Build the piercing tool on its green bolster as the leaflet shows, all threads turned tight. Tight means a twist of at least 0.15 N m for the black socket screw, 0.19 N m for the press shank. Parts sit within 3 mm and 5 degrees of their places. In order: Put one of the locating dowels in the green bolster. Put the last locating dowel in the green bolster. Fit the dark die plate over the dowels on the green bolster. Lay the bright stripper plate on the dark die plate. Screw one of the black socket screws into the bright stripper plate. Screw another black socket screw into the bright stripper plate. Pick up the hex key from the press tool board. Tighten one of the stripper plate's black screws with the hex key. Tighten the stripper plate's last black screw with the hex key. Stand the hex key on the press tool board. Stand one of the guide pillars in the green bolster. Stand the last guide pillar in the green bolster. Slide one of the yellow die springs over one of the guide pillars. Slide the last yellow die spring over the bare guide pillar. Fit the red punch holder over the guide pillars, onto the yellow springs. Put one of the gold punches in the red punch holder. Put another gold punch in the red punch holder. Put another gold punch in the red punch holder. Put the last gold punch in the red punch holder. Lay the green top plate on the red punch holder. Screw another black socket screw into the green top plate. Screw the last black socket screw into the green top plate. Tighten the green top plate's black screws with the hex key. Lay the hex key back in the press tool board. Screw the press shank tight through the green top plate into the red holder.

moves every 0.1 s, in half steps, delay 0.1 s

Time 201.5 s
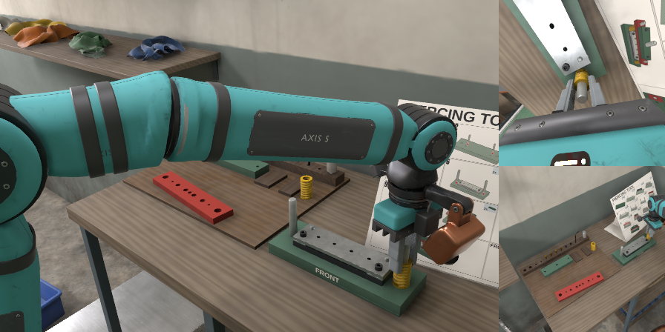C527 R554628402500600500584500554027

hold
hold
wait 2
R497474498
R495452504
R486438529
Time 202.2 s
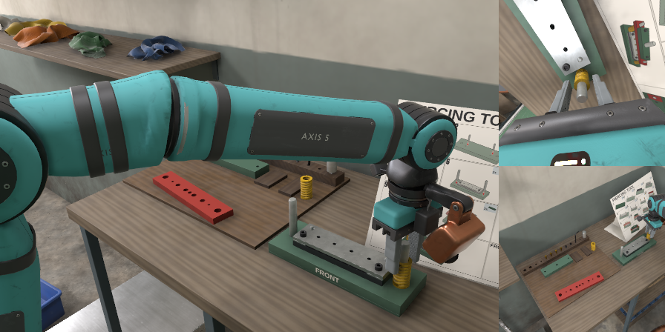C527 R554625402500600500584500554040

R473444564
R460460595
R453476615500502500500
R449488624
R447496627
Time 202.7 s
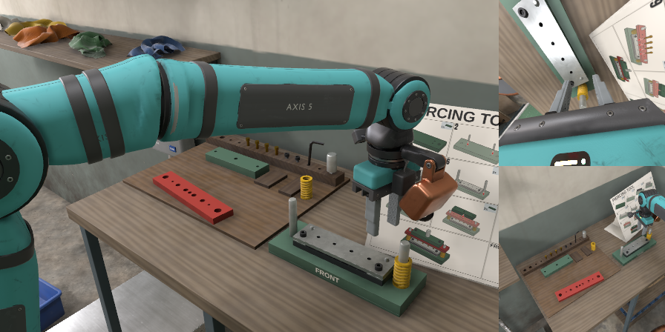C527 R547618421500600499585500553040

R446500629
R447502630
R447502630502502501500
R447502630
R446504631
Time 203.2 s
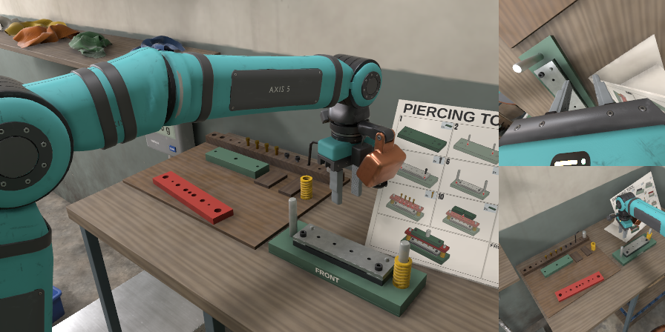C527 R537618448500600499585500553040

R445504631
R446506629
R448506626502502501500
R454508613
R459512597
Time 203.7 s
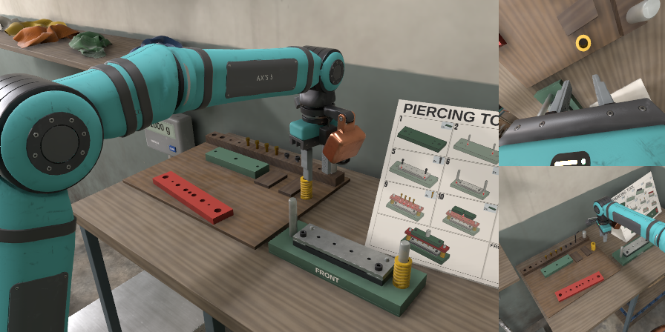C527 R526620475500600499586501552040

R469514570
R480516544
R489510522
R495504509
hold
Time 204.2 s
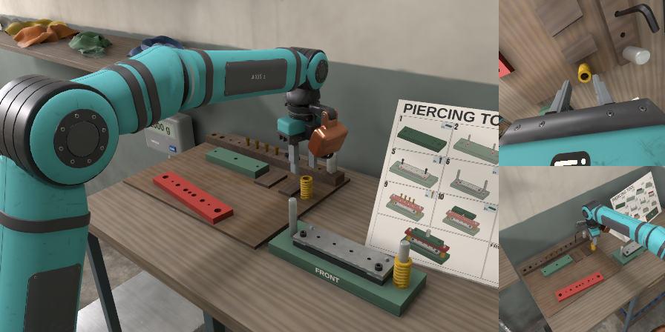C527 R522623485499600500586501552040

hold
hold
R503508499
R508520498501502498500
R508534498
R505540499
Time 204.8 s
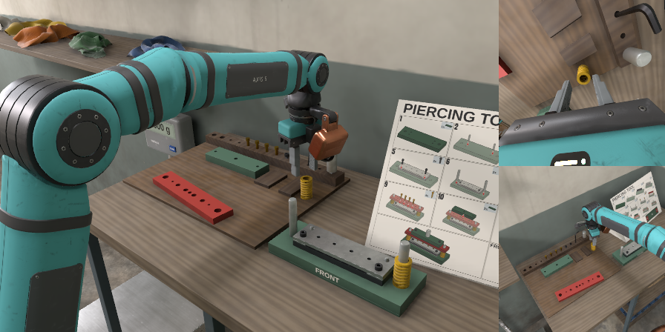C527 R523626485500600500586500551040

R500538500
R498528499
R498514499500500500500
hold
hold
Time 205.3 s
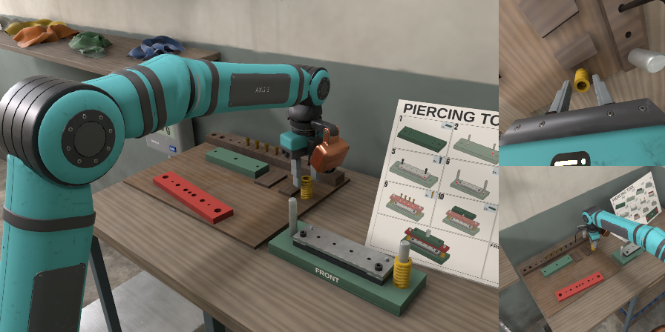C527 R524632485500600500586500551040

R498498499500500500460
hold
hold
hold
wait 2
R497484498
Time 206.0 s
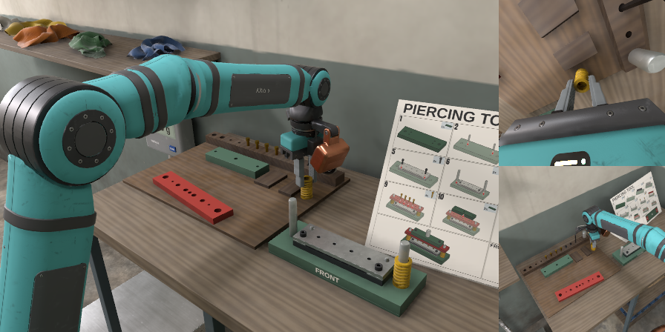C527 R524632485499600500586500551026

R498468496
R493450484
R490436471
R483426446500498500500
R479422425
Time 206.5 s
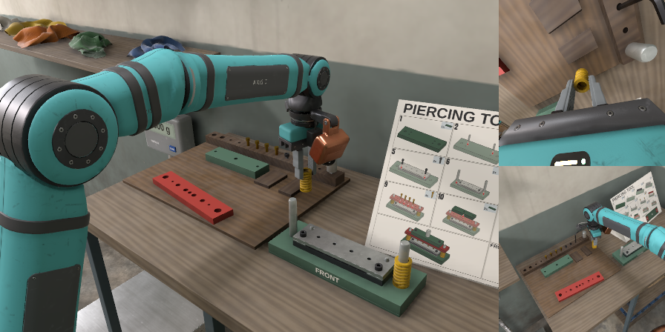C527 R523623481500600500586500551026

R475422408500496500500
R471424401
R470430400498496499500
R470432397
R470438397498496499500
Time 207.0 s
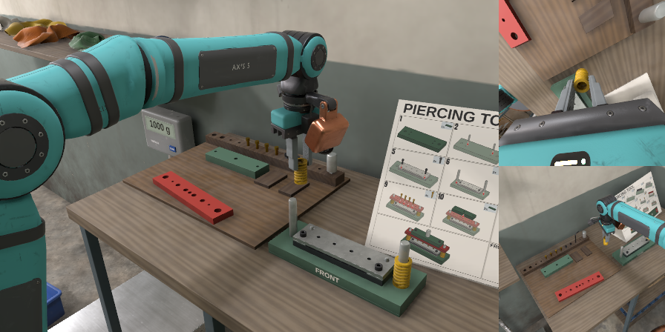C527 R517608461500600500585500553026

R471446396
R472466406
R476486423500498500500
R484504447
R491514470
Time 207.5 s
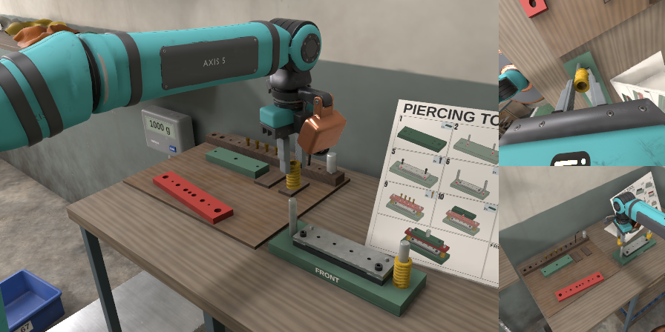C527 R513602443500600500584500555026

R494512487
R496506495
hold
hold
hold
R498508499
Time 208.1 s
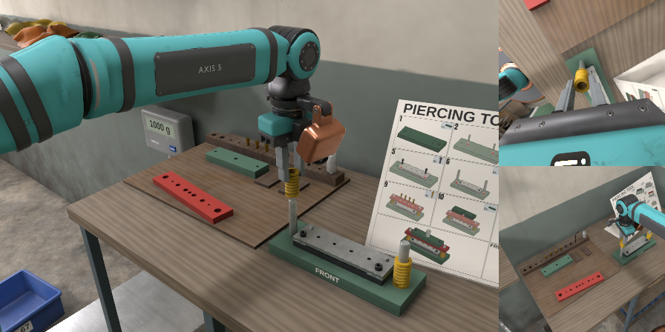C527 R512604441500600500584500555026

R498522499
R498536499
R498548499
R498558499
R497566498
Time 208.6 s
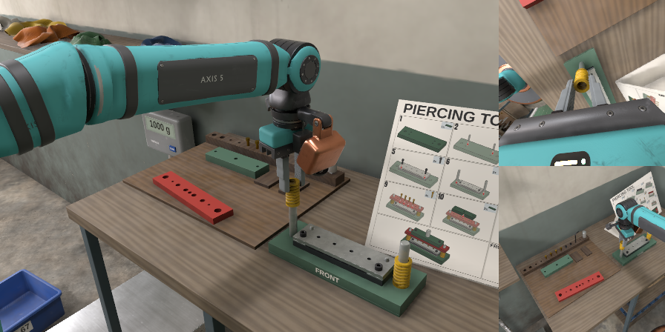C527 R512612441500600500584500555026

R497570498
R497570498
R498562499
R498548499
R498528499
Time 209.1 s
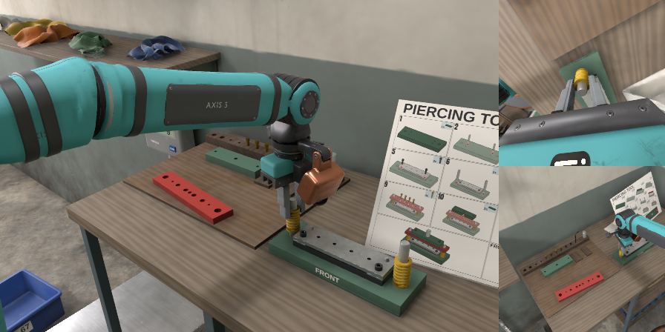C527 R512626441500600500584500555026

R498512499
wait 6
R498500499
hold
hold
R498500499500500500514
hold
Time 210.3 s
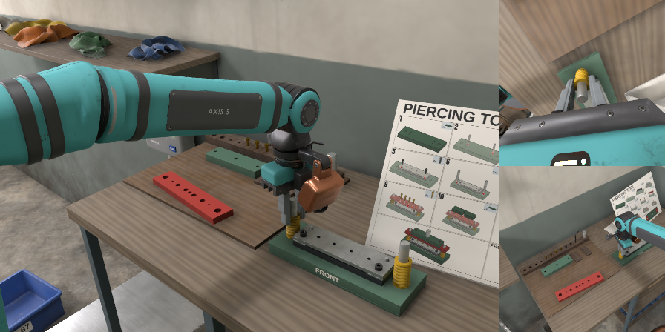C527 R512628441500600500584500555035

hold
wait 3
R497474501
R493452503
R471438522500498500500
R445444543500496500503
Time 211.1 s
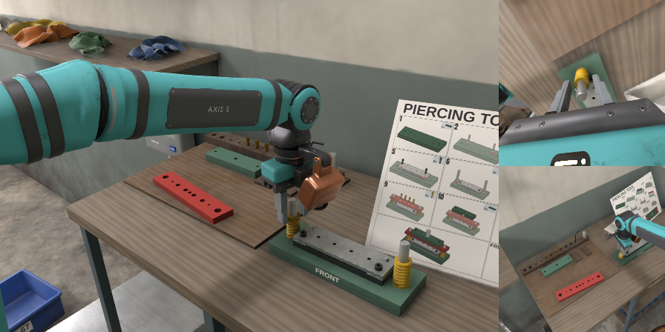C527 R512624442500600500584500555040

R418462566
R403478580500494500505
R396490586
R393498589500494500505
R391502590502494501500
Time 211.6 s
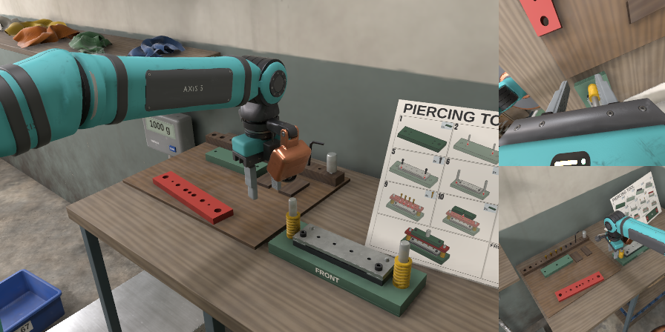C527 R495618456500600499582500558053

R390504589502494501505
R391504589502494501500
R392506589502494501505
R393508590
R395510588502494501504
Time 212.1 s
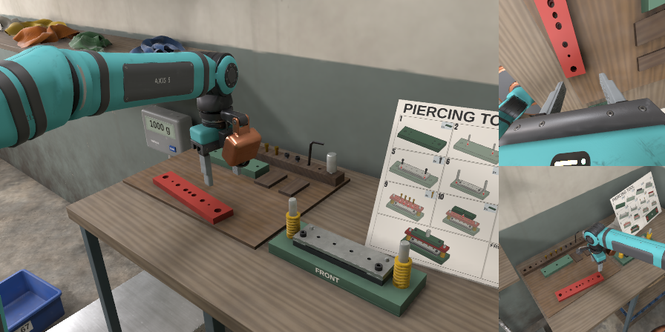C527 R473619475500600500579500561063

R404512578
R420514567502496501505
R441516548
R462516531502498501500
R480512515
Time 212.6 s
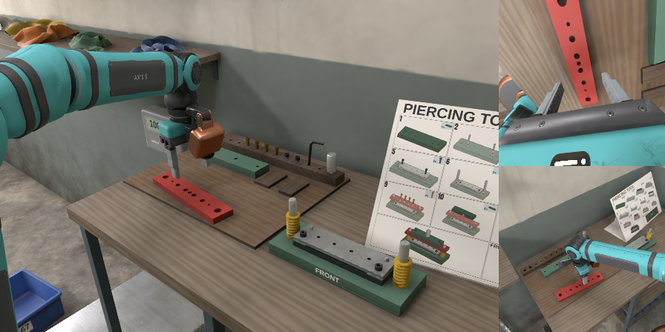C527 R456622490500600500578500563072

hold
hold
hold
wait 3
R503498497
hold
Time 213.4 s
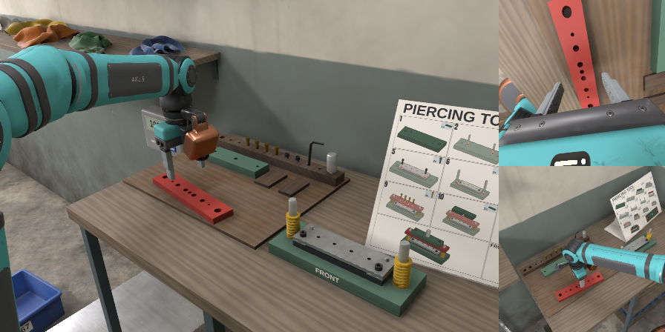C527 R454624491500600500577500563072

hold
hold
hold
R498512499
R498526499
R500548497
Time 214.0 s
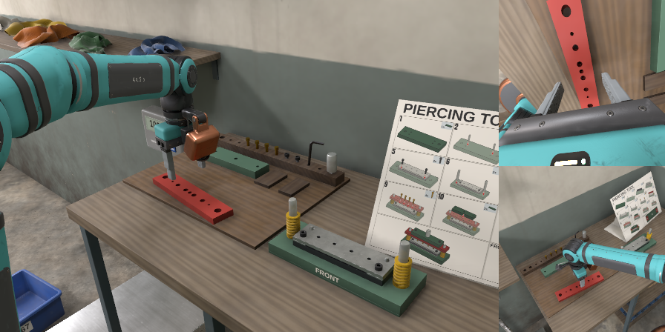C527 R454625491500600500577500563072

R500560497
R500564497
R500558497500500500500
R500544497
R500530497
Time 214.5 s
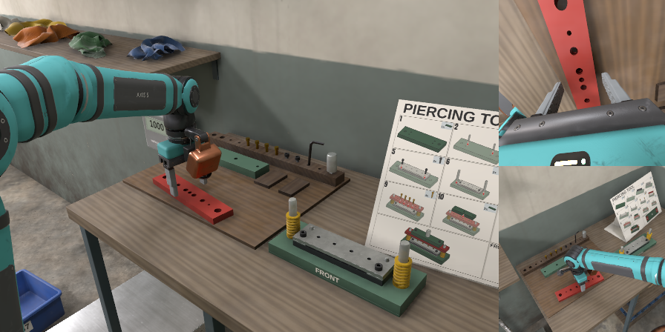C527 R454637491500600500577500563072

hold
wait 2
R498498499500500500460
R498498499500500500460
R500498500500500500460
R501498498
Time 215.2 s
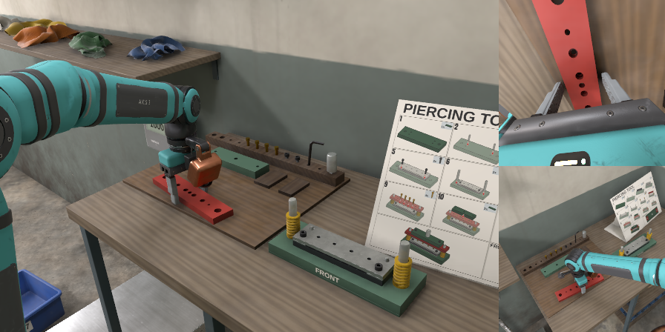C527 R454640491500600500577500563072

hold
hold
hold
R498498499500500500460
R498498499500500500490
R498498499500500500490
R498498499500500500490
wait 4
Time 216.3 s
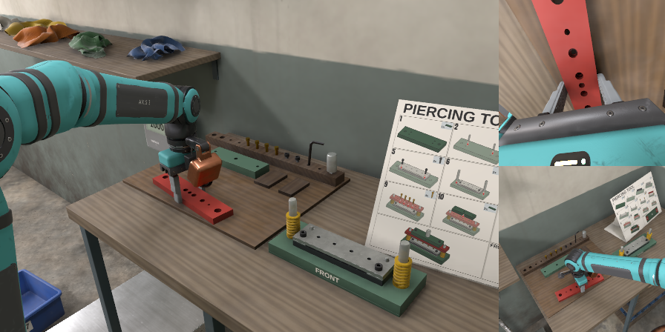C527 R454640491500600500577500564056

R501474498
R502452494
R516428471
R531414440503498500500
R548412410503496500500
R559426391
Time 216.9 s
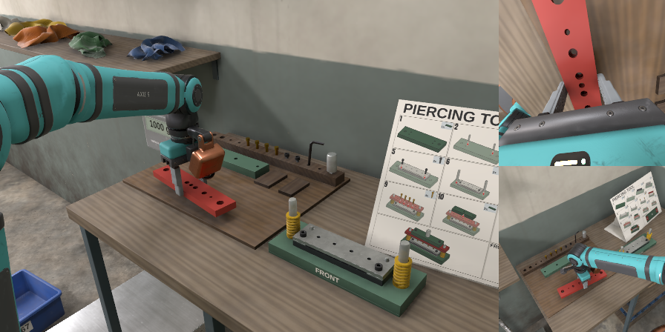C527 R458630483500600500576500564056

R564442381500496500500
R565454377498496499500
R567460376498494499500
R571460376
R576460380500496500500
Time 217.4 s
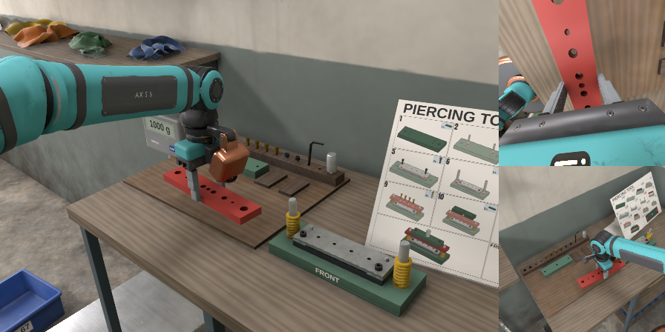C527 R472622458499600500574500567056

R580462383500496500500
R586462389
R593460395500496497500
R602460404499496499500
R610460411499496499500
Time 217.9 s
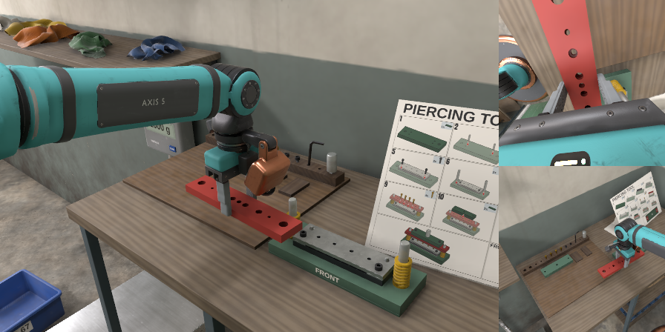C527 R491617436499600500571500570056

R619462427499496499500
R627462440500496497500
R632466457
R635468469500496500500
R623474478
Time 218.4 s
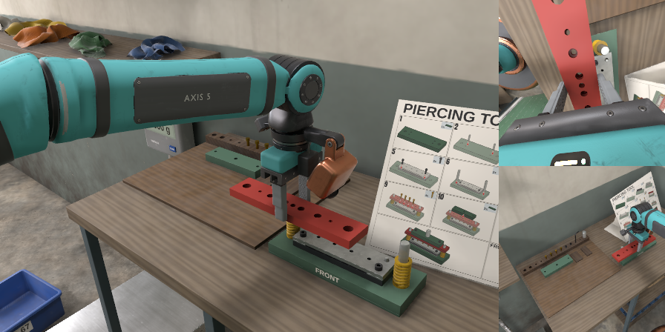C527 R517612424499600500569500572056

R609480484
R578490490500498497500
R551496493
R524498497
hold
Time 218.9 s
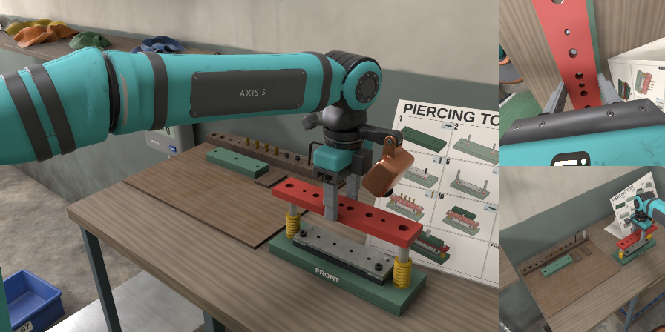C527 R533612422500600500568500573056

hold
R499486499
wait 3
R497486500
R494486500
hold
hold
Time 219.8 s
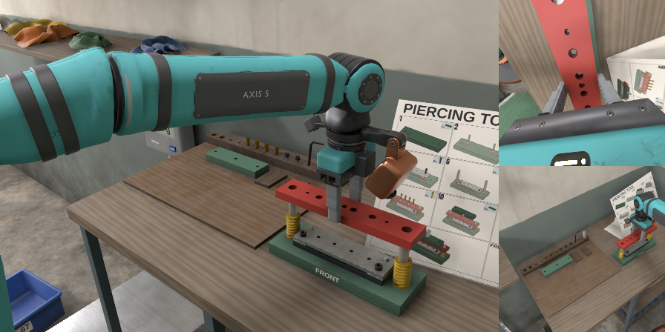C527 R533612422500600500568500573056

R497486500
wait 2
R497494500
R499504499
R499512499
R497518497
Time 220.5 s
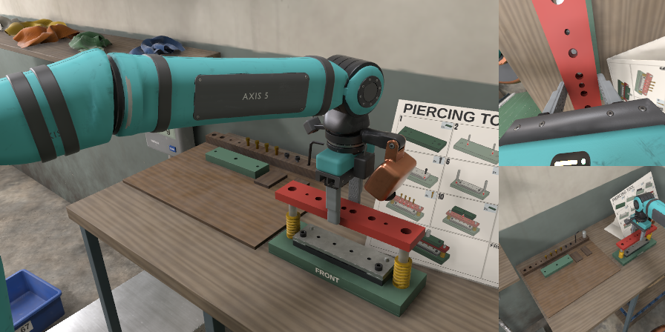C527 R534615422500600500568500573056

R496524498
R496530498
R497526500
R496520498
R497506500
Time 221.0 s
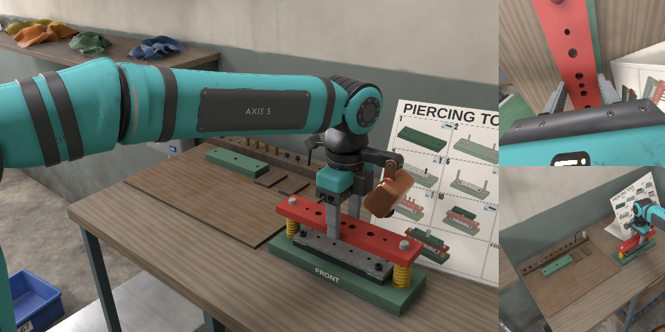C527 R533623422500600500568500573056

R497496497
hold
hold
R497488500
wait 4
R497490500
hold
hold
R497500500500500500512
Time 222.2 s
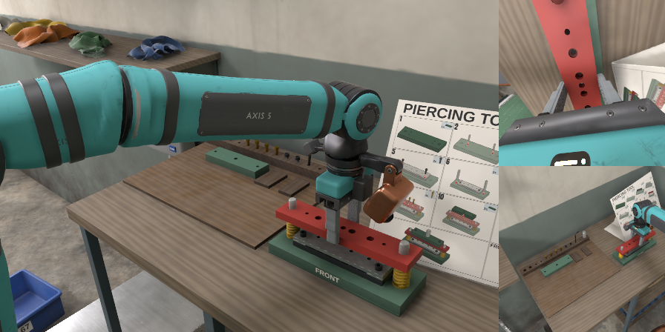C527 R533624422500600500568500573056

hold
hold
hold
R499500499
hold
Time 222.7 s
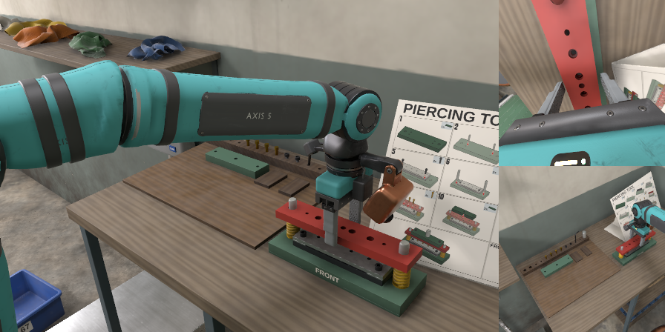C527 R533624422500600500568500573068

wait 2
R497476500
R496456504
R490444531
R483448564500500500496
R476464601500498500500
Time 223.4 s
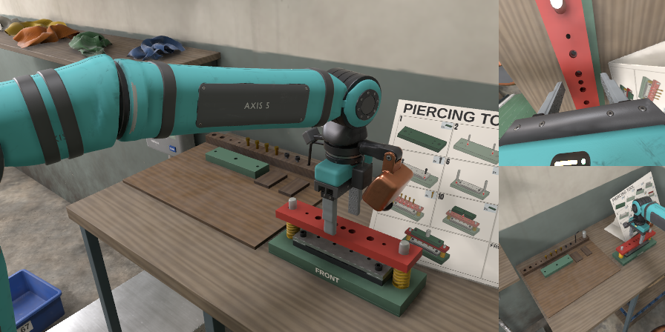C527 R532617426500600500568500573064

R472480623500498500496
R468494633500496500500
R467502636500496500494
R466506638
R468506638503498500495
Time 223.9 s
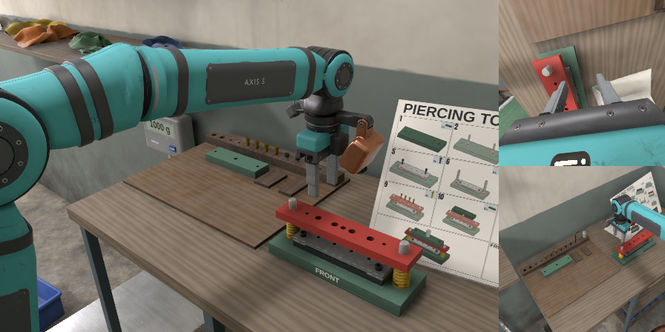C527 R527615453500600499566501575054

R467508638503498500500
R466508637503498500495
R467508638
R466508638501496502495
R466508638
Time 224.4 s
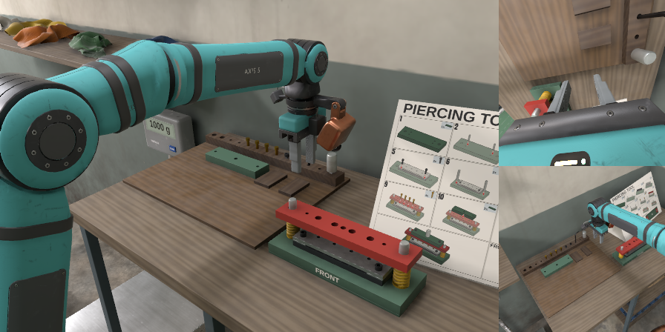C527 R520617482500600500565500576039

R467508636501496502495
R467506638
R467508638502498499495
R468510636502498499500
R469512632502496499495
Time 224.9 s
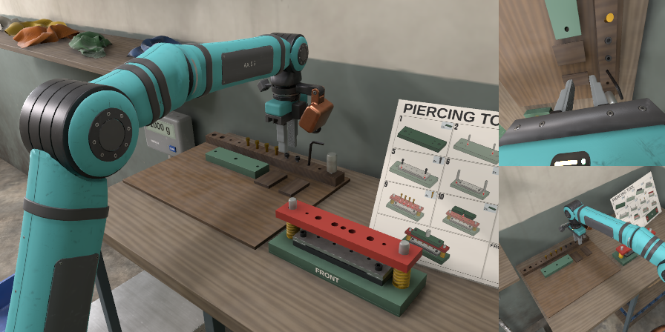C527 R514619511500600499563501577029

R473514621
R475516603501498502496
R482518573
R486518547
R493510523
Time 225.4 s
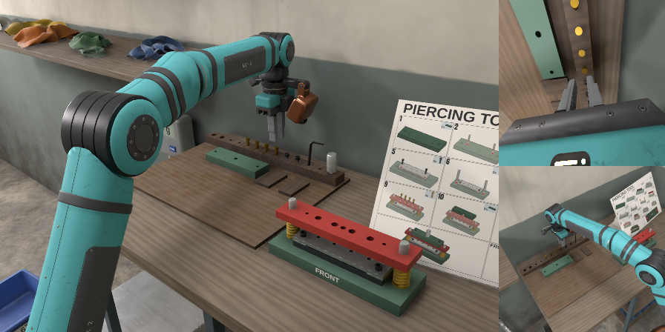C527 R509623531500600499562501578020

R496504508
hold
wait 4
R500496497
hold
hold
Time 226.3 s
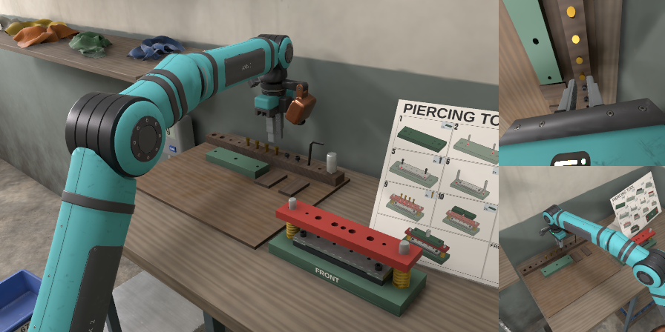C527 R509624532499600500562500578020

hold
R499512498
R499526498
R499534498
R499532498
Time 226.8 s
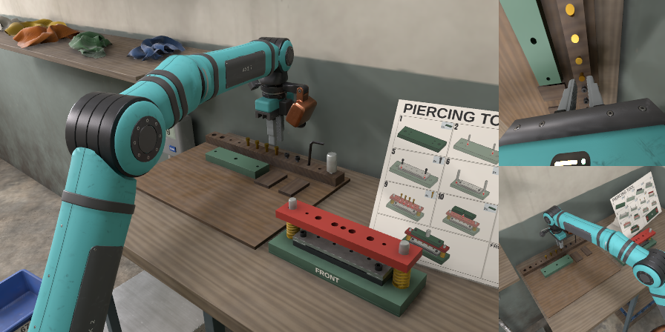C527 R509628532499600500562500578020

R499520498
hold
hold
R498498497500500500480
hold
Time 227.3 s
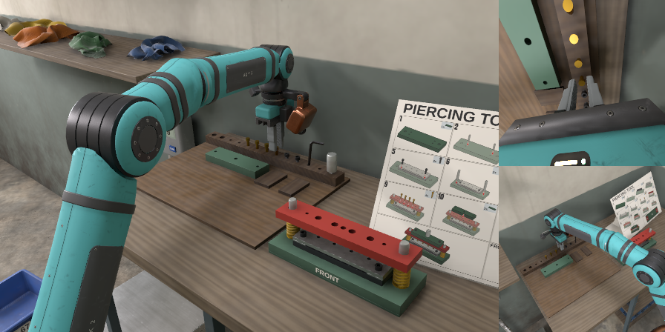C527 R509630532499600500562500578016

hold
hold
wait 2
R499486498
R499472498
R499454498
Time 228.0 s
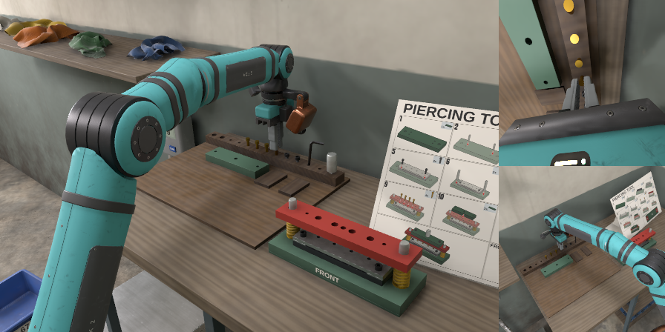C527 R509629532499600500562501578010

R499438498
R499416498
R501400494
R508394468500498500500
R516404436
